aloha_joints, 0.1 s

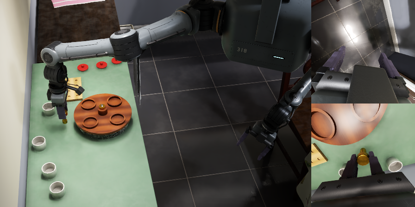R joints 92 29 110 63 71 11 -114, 369 -707 946, 0 0 -100, 94 34 0, 33. L joints -52 5 -25 127 -1 -55 11, 161 35 789, 26 -38 -89, -15 -92 35, 94. Torso joints 471. Base. Camera 1464 86 2193, -69 -25 -68, -34 94 0
[-0.900, 0.079, -0.436, 2.210, -0.014, -0.958, 0.192, 1.00, 1.609, 0.503, 1.925, 1.105, 1.248, 0.191, -1.983, 0.35, 0.471, 0.000, 0.000, 0.000]

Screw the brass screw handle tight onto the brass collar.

[-0.901, 0.079, -0.435, 2.213, -0.015, -0.960, 0.192, 1.00, 1.741, 0.457, 1.896, 1.243, 1.236, 0.268, -2.157, 0.00, 0.470, 0.000, 0.000, 0.000]
